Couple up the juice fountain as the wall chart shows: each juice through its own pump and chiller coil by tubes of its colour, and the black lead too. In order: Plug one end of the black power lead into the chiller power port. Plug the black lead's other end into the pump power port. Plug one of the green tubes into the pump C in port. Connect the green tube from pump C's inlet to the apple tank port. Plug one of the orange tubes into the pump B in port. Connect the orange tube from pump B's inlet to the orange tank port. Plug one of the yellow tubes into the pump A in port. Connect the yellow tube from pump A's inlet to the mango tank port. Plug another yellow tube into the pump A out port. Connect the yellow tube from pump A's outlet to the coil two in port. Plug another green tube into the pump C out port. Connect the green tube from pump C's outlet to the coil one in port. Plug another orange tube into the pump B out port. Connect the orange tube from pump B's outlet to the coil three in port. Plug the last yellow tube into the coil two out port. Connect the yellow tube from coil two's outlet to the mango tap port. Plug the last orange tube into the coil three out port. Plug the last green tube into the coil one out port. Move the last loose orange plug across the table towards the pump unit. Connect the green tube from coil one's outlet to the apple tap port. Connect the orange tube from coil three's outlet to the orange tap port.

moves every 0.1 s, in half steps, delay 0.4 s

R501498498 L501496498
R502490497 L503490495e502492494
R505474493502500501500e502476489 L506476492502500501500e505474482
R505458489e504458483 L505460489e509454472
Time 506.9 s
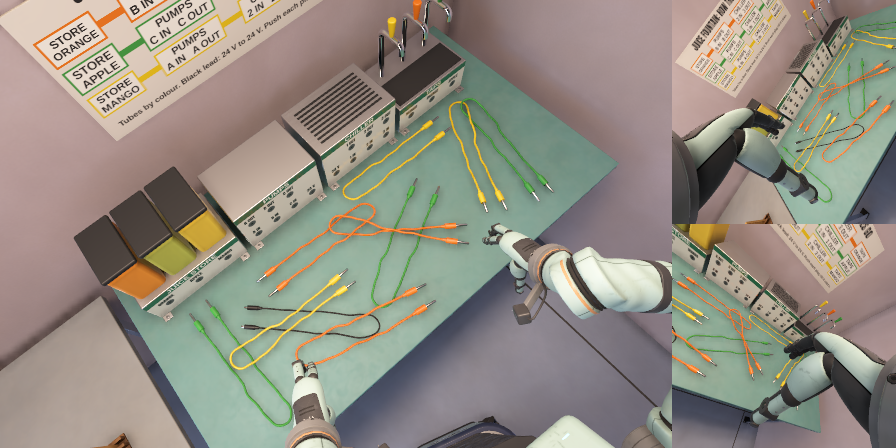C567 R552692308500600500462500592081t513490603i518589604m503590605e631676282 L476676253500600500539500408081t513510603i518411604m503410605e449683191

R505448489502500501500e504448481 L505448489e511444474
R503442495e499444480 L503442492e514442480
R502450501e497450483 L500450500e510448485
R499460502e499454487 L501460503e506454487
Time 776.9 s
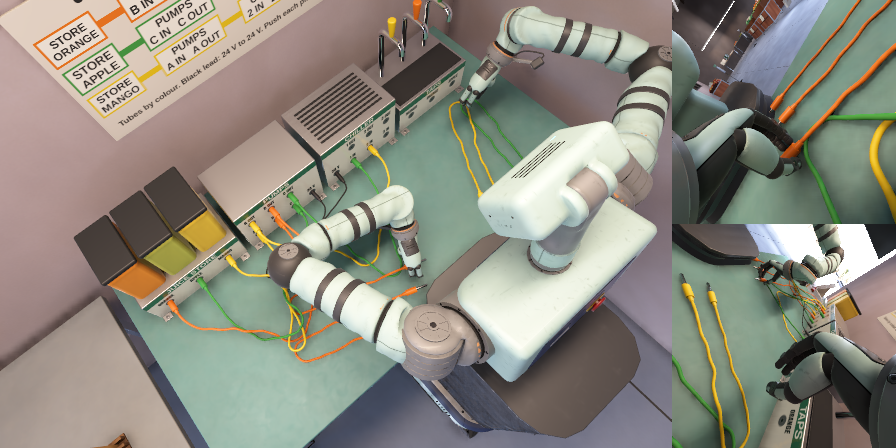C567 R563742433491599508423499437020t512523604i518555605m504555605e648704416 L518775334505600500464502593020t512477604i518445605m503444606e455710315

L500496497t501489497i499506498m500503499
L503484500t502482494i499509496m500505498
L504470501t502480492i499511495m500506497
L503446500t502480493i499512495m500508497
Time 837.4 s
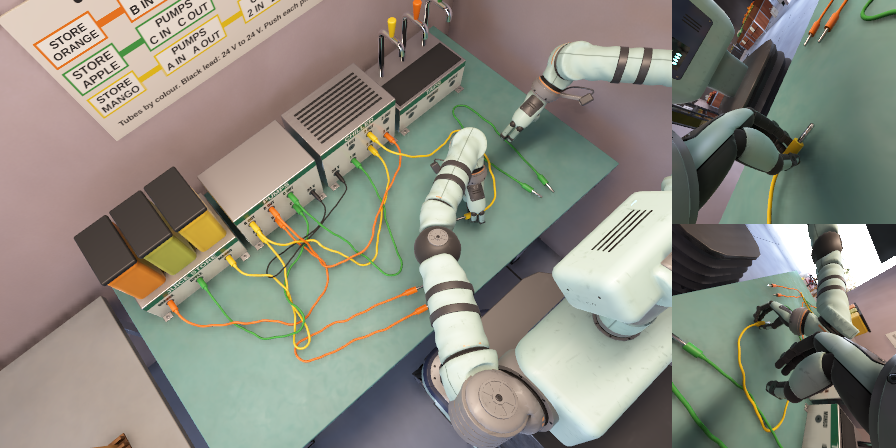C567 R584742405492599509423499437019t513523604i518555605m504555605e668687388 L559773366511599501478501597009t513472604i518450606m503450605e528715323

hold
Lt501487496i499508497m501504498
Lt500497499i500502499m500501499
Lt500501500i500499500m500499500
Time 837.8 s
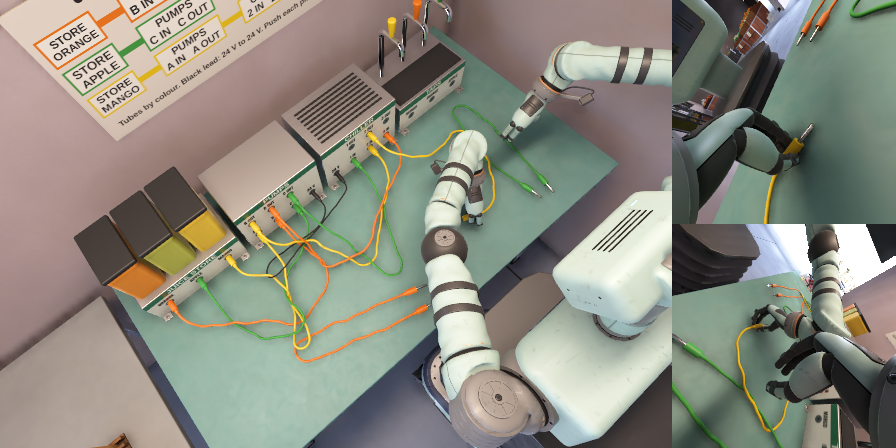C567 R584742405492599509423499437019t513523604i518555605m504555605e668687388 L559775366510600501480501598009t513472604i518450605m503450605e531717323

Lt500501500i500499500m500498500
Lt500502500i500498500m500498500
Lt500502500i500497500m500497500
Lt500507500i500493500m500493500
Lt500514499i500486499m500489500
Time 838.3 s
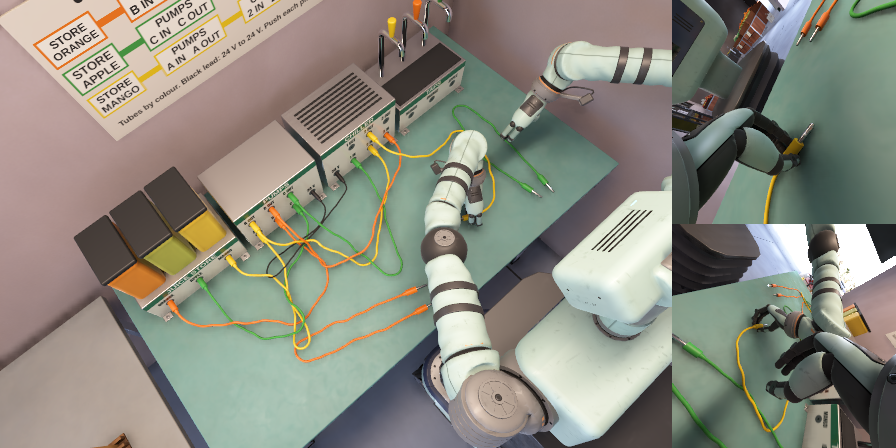C567 R584742405492599509423499437019t513523604i518555605m504555605e668687388 L559775366509600501480501598012t513473605i517449605m503449605e531717323

Lt500516499i500484499m500490500
Lt500514499
Lt500506499i500498500
Lt500498501i500503501
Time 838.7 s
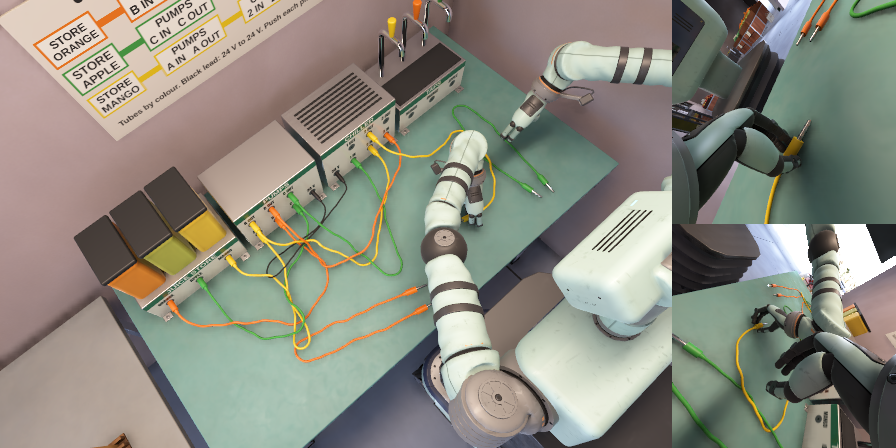C567 R584742405492599509423499437019t513523604i518555605m504555605e668687388 L559775366509600501480501598018t513476605i517446605m503445605e531717323

hold
Lt500496501i500503501
Lt500499500i500501500
Lt500493499i500505499m500502499
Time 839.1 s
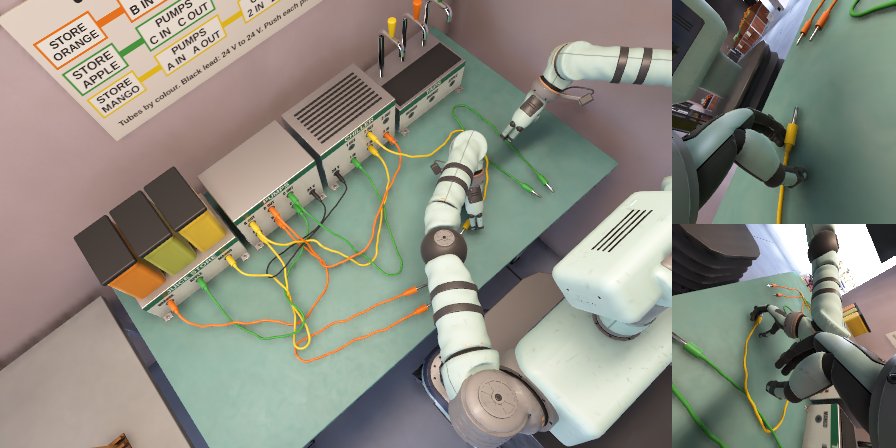C567 R584742405492599509423499437019t513523604i518555605m504555605e668687388 L559776366509600501480501598046t513491604i517431604m503436605e531717323

Lt500499500i500501500m500499500
Li500501500
hold
hold
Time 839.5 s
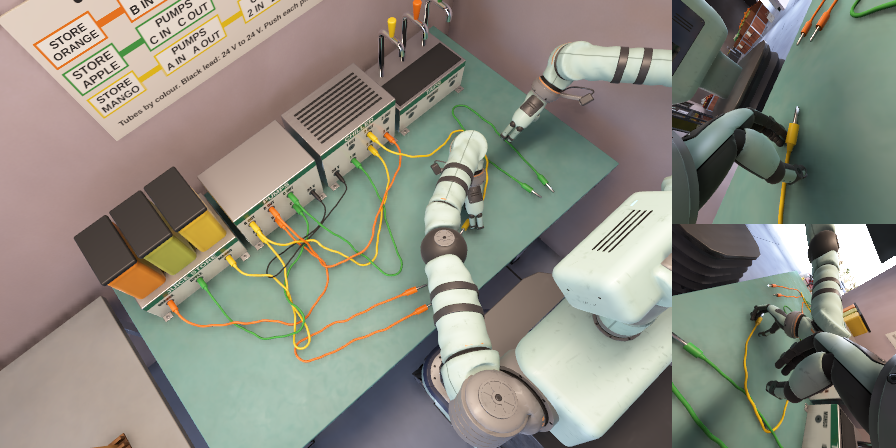C567 R584742405492599509423499437019t513523604i518555605m504555605e668687388 L559775366509600501480501598041t513488605i517433606m503435605e531717323

Lt500501500i501499500
hold
Lt500502500
hold
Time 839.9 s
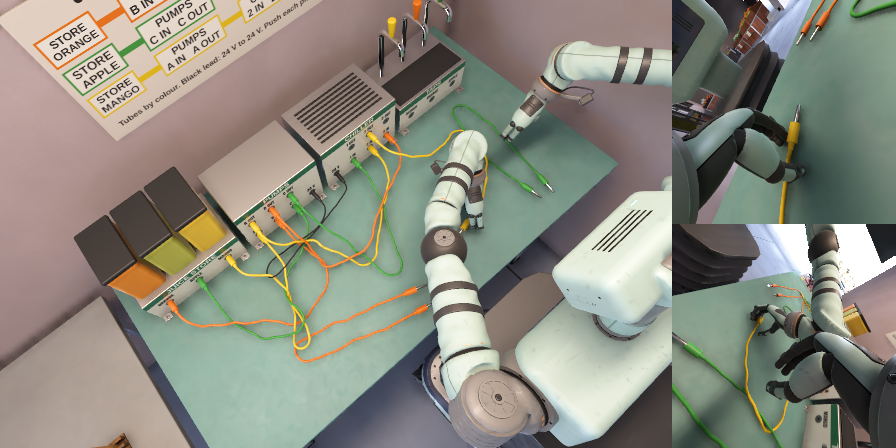C567 R584742405492599509423499437019t513523604i518555605m504555605e668687388 L559775366509600501480501598038t513486604i517436605m503435605e531717323

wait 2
L500494497t500499500
L500486497i500499500
L500472497
L498454496i499500500
L499444494e482482500
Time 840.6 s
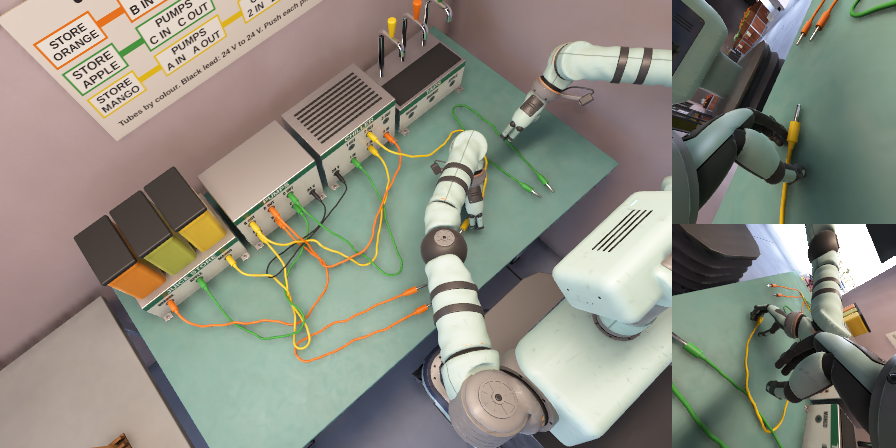C567 R584742405492599509423499437019t513523604i518555605m504555605e668687388 L559776366509600501480501598040t513487604i518435605m503435605e531717323

L500454497e493500499
L500472497e501510498
L500488497
hold
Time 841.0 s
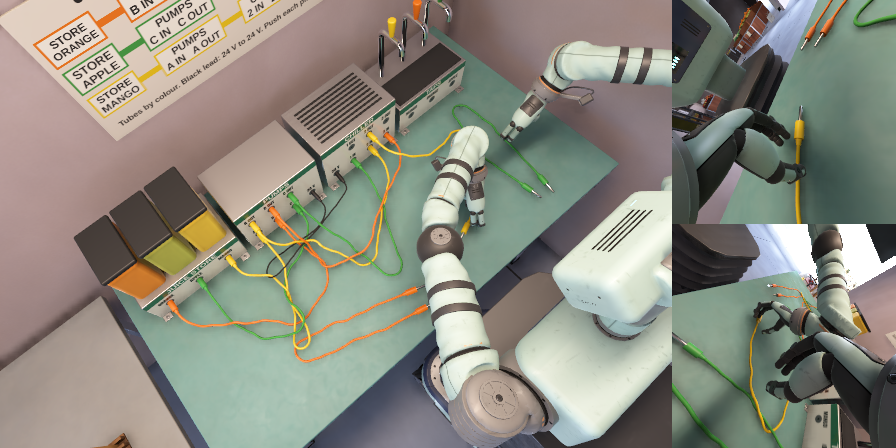C567 R584742405492599509423499437019t513523604i518555605m504555605e668687388 L559770366509600501480501598040t513486604i518434605m503435605e528714323

hold
hold
hold
hold
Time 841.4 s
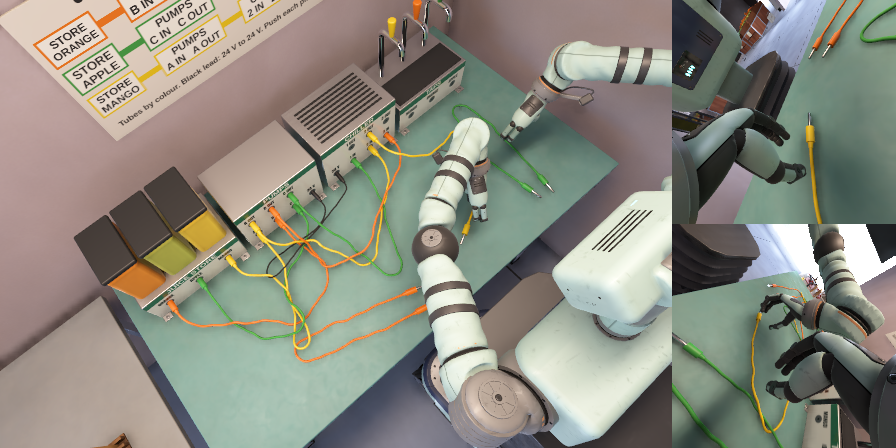C567 R584742405492599509423499437019t513523604i518555605m504555605e668687388 L559763366510600501480501598039t513486604i517435605m503435605e527714323

L501496496
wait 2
R500498490500494500500 L491496492501496498500
R498502480500486500500 L482494485501488498500
R496506468500478500500e489500507 L465490476500478500500e433500483
R496508461500470500500 L453486469498470499500e415500474
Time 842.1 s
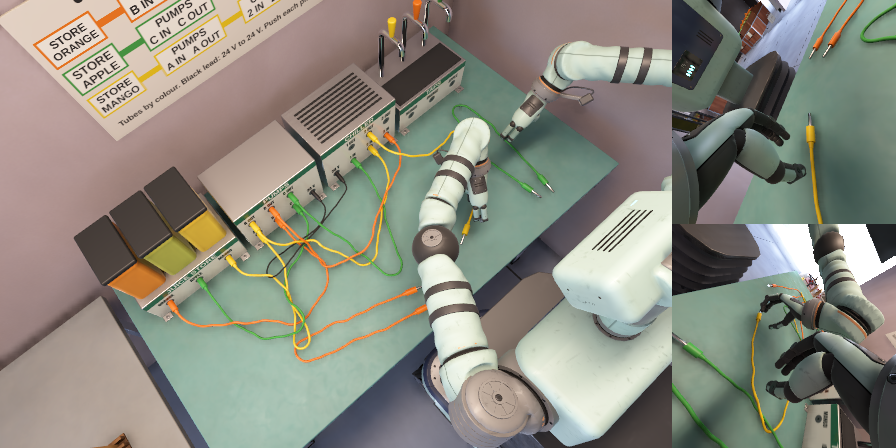C567 R584742405492599509423499437019t513523604i518555605m504555605e668687388 L559763366509600501480501598039t513486604i517435605m503435605e527714323

R496508455500466500500 L447484464498466499500
R496510452500464500500 L445484462498464499500
R496510455500464500500 L444484461498464499500
R497510453498464499500 L444486461498464499500
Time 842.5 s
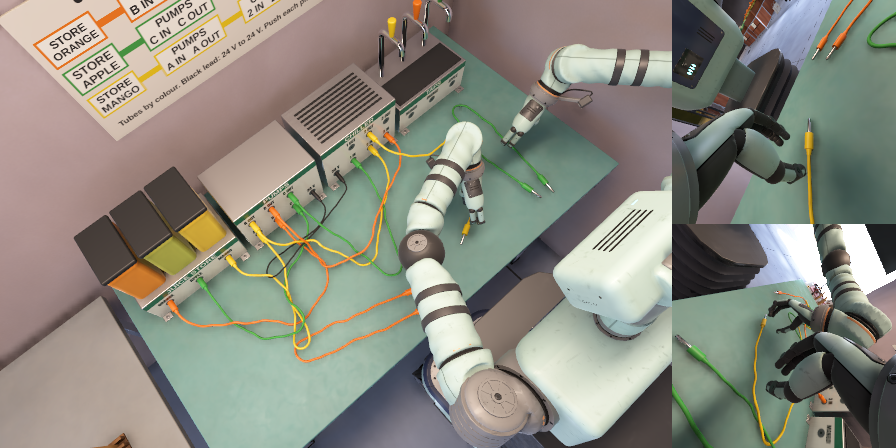C567 R583743401491599507429499429019t513523604i518555605m504555605e667687389 L555762364509600503471500596039t513486604i517435605m503435605e517715320

R496508452500466497500 L443486463498464499500e434516442
R496508452501466498500 L443484463500464500500e439516439
R496510455500464500500 L443484463500464500500
R496510455500464500500 L445484462498464499500
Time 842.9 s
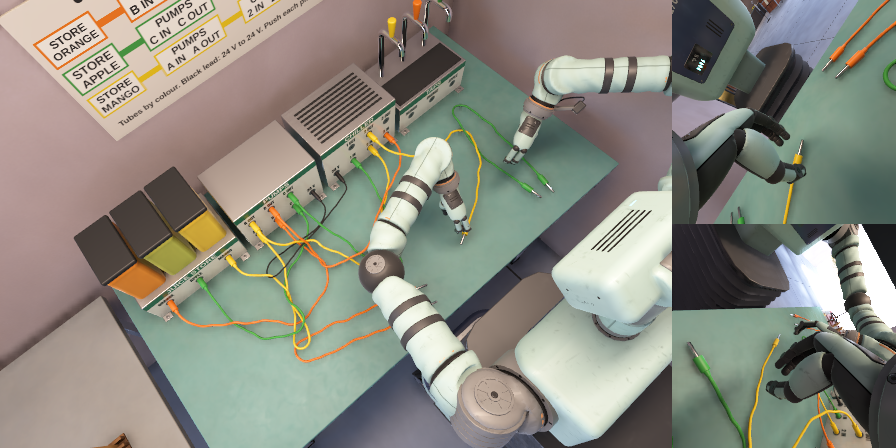C567 R583745393489599505448499414019t513523604i518555605m504555605e664690391 L544760357509599505449500586039t513486604i517435605m503435605e498717310

R496510452500464500500 L445486462498464499500
R496510452498464499500 L444486464498464499500
R496510455498466499500 L444484464500464500500
R496510455500466500500 L444484464500464500500
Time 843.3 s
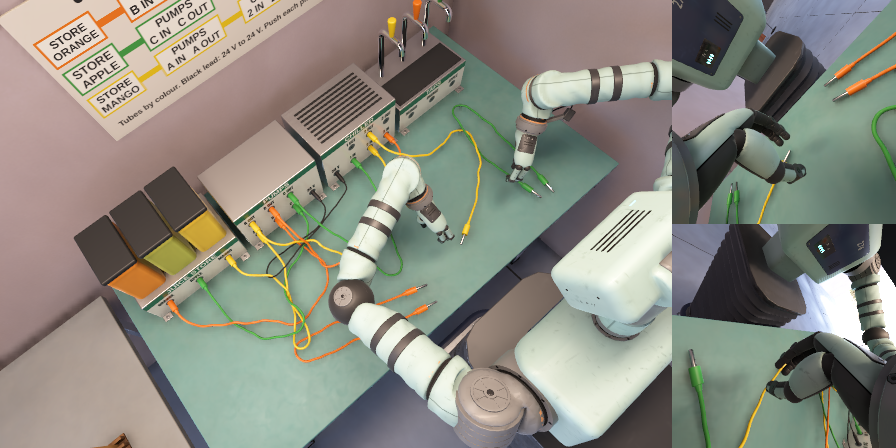C567 R582748383489599503473499404019t513523604i518555605m504555605e659693394 L531757349507599508427500568039t513486604i517435605m503435605e483719297

R497510453500464500500 L445486462498464499500
R497510453500464500500e457510511 L447486464498464499500
R496510455500464500500 L446484465500466500500
R496510455501466498500 L444484464500466500500
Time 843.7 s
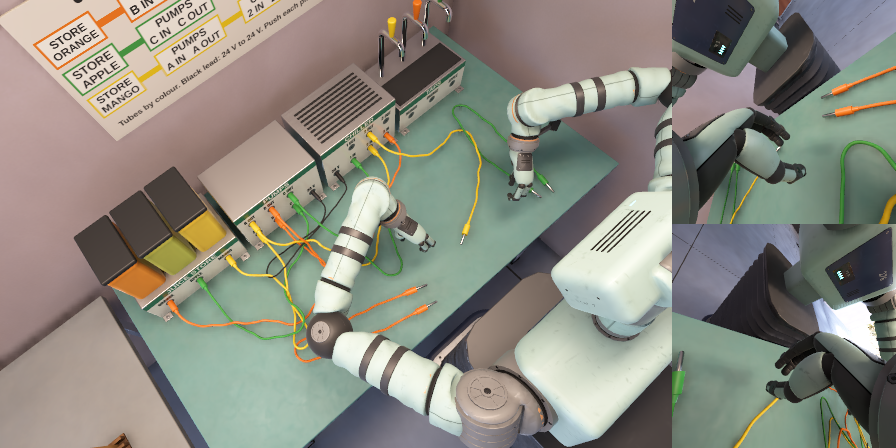C567 R581751373489599499501499400019t513523604i518555605m504555605e652697397 L519754341505599510411500545039t513486604i517435605m503435605e473719281

R497510453500466500500 L444486464500464500500
R497510453500464500500 L447486464500464500500
R496510455500464500500 L447484464500464500500
R496510455500464500500 L446484465500464500500
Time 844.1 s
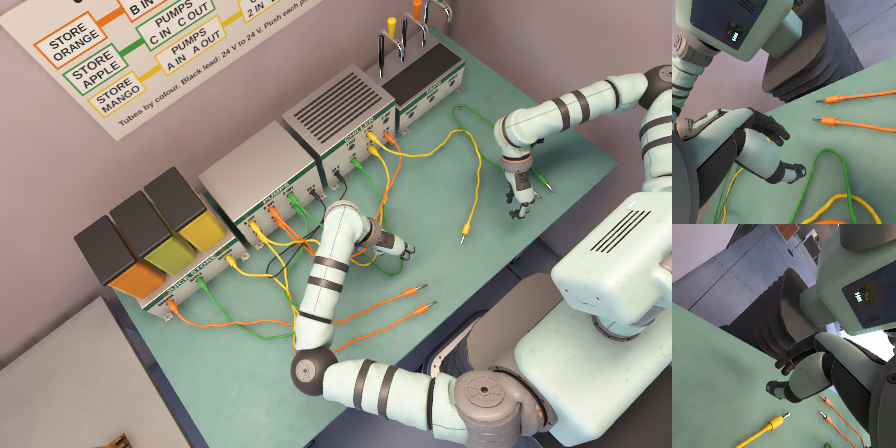C567 R580754363490599496529499404019t513523604i518555605m504555605e643700399 L506751334503599511402501518039t513486604i517435605m503435605e467717264

R496510455500466500500 L446486465500464500500
R497510453500466500500 L447486464500464500500
R499510455500464500500 L448484465500464500500
R499508455500464500500 L447484467500466500500
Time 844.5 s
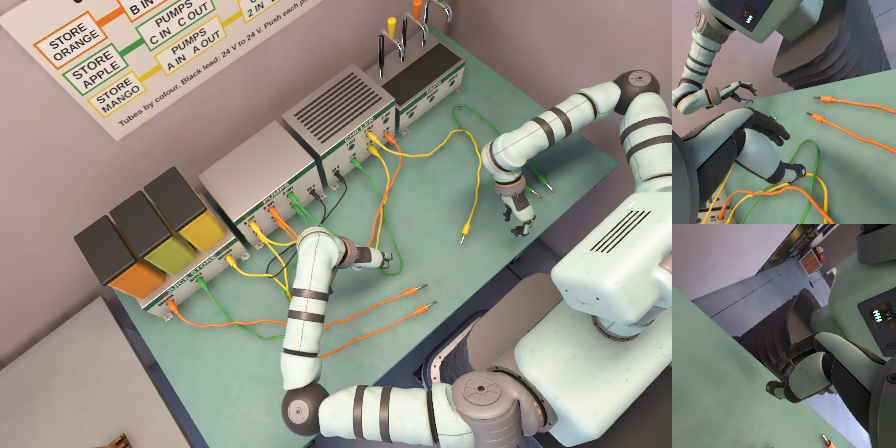C567 R578757351492599493557499418019t513523604i518555605m504555605e631704400 L492747325499599512401501486039t513486604i517435605m503435605e465714248

R497510456500466500500 L447486467499466502500
R498510459500468500500 L453486469499468502500
R498506467500476500500 L467488478500476500500
R499502479500484500500 L480492486500486500500
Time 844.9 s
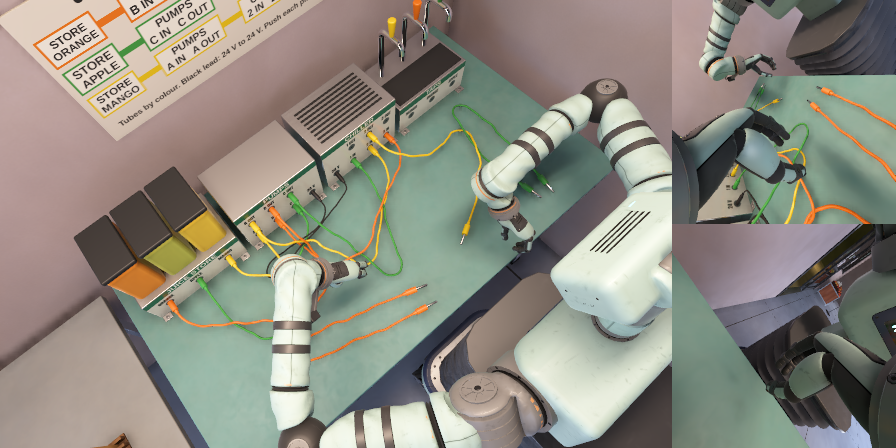C567 R577760341494599492577499436019t513523604i518555605m504555605e618707399 L479744317496599511409501459039t513486604i517435605m503435605e465709234

L492494494
L500496497
R503498500
hold
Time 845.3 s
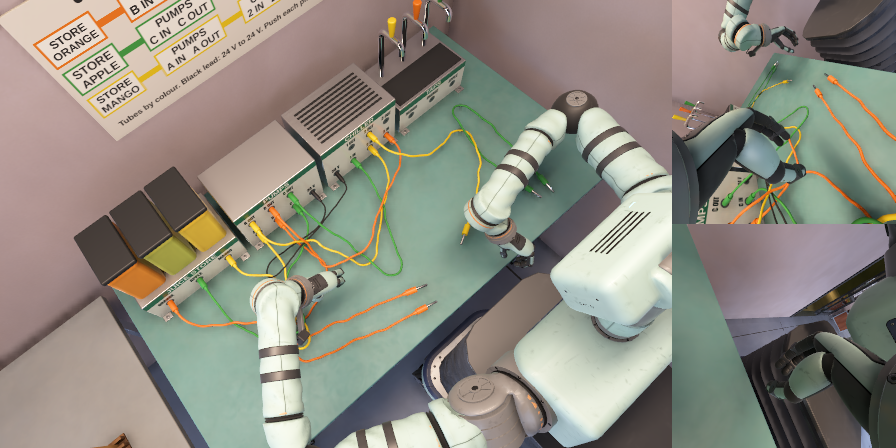C567 R577762333497600491589499455019t513523604i518555605m504555605e605710395 L470742311494599510420501441039t513486604i517435605m503435605e468703224

hold
hold
L504496501
R504498501
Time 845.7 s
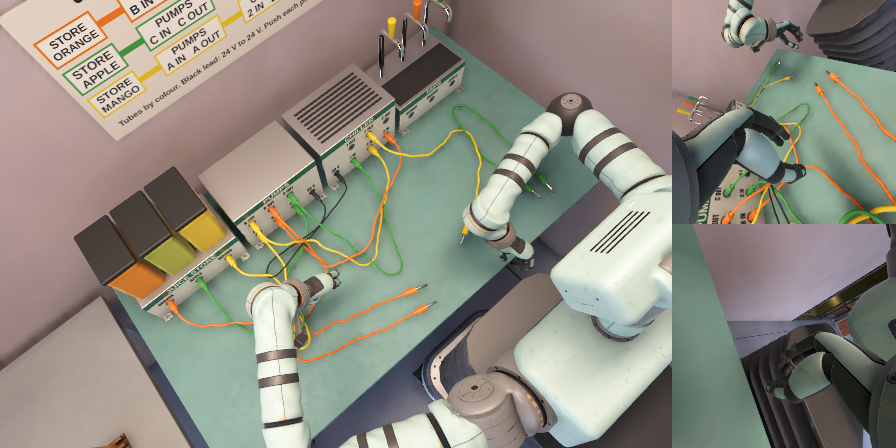C567 R577763331497600491591499459019t513523604i518555605m504555605e603710395 L468742310493599510422501437039t513486604i517435605m503435605e468702223

L504498501
hold
hold
hold
B504500500
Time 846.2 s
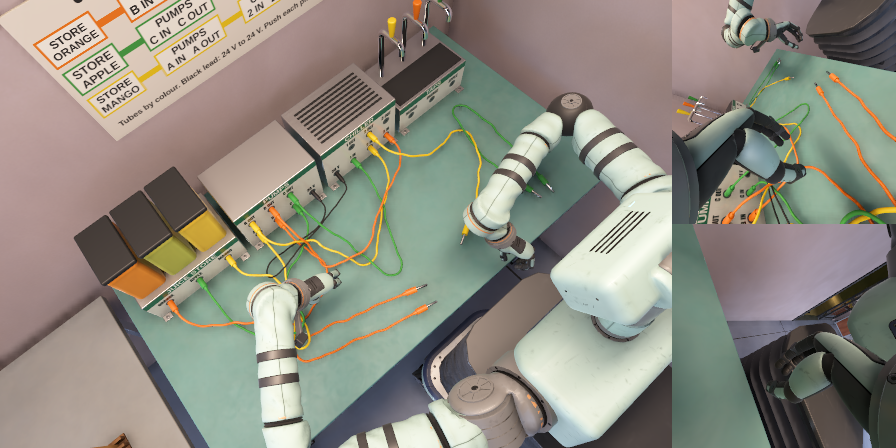C567 R577763331497600491591499459019t513523604i518555605m504555605e603710395 L468742310493599510422501437039t513486604i517435605m503435605e468702223

B514499500
L497498503500498500500 B528499500
B540499500
B548498500
B550498500
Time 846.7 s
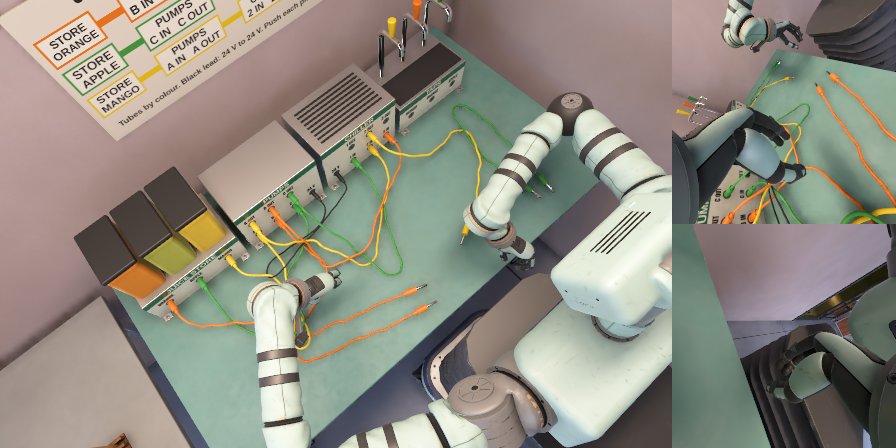C567 R577763331497600491591499459019t513523604i518555605m504555605e603710395 L468742310493599510422501437039t513486604i517435605m503435605e467702224

R503498500 L504496498 B546498500
B538498500
B525499500
B511500500
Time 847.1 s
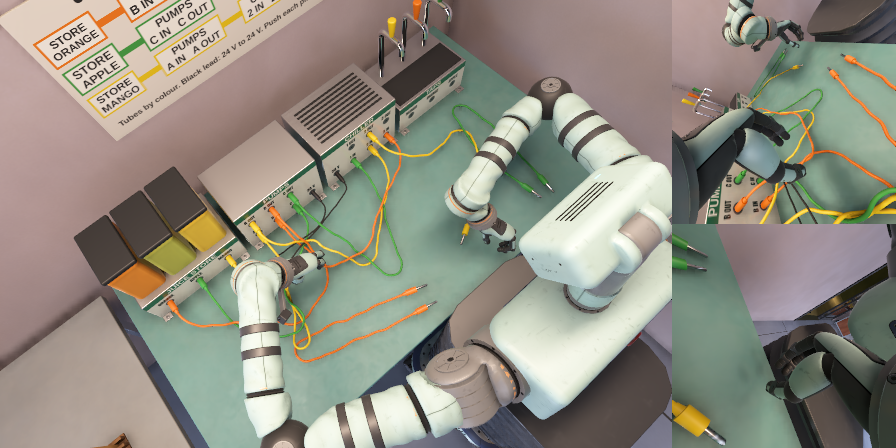C567 R566763345497600491591499459019t513523604i518555605m504555605e593711408 L457742324493599510423501437039t513486604i517435605m503435605e457703237

hold
hold
hold
hold
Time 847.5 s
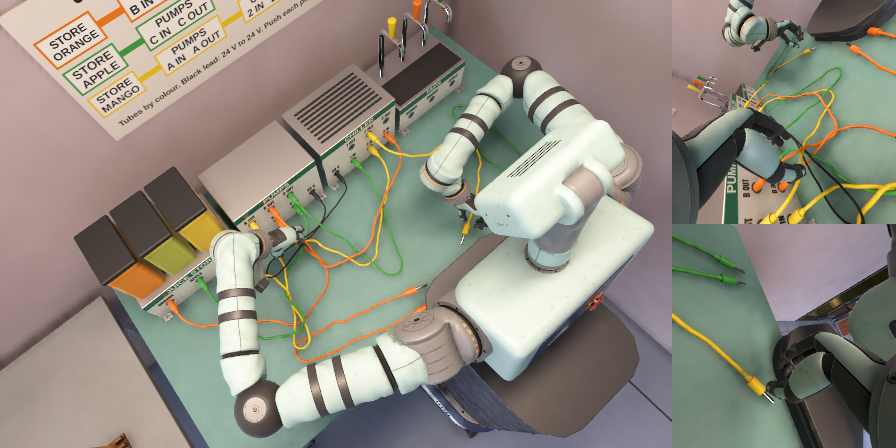C567 R556763358497599490591498459019t513523604i518555605m504555605e583710422 L447742337493599509423501437039t513486604i517435605m503435605e448702250

hold
hold
hold
hold
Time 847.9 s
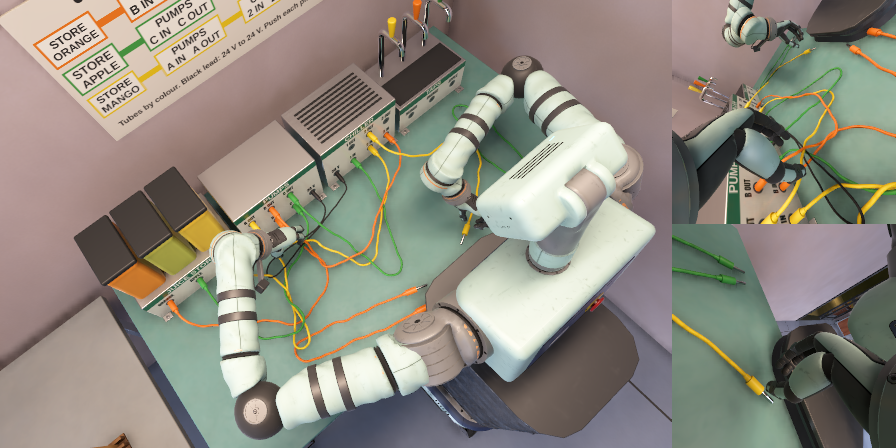C567 R556763358497600491591499459019t513523604i518555605m504555605e582710422 L447741337493599510423501437039t513486604i517435605m503435605e447702250

hold
R502506501
R503516500
R506528499
